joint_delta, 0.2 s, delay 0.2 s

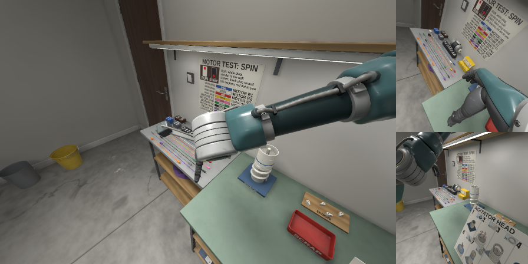R joints 140 29 -120 131 83 -67 117, 434 -13 380, 4 14 -99, 97 -24 0, 96, tips 15 -12 123, 21 106 124, 4 106 125, -13 107 122, -28 104 102. Torso joints 770. Base. Head 0 35. Camera 141 -3 709, 82 0 -58, 0 -100 0

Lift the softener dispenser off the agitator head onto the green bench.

R500504524511572368570500i500500500r500500500 B500500500
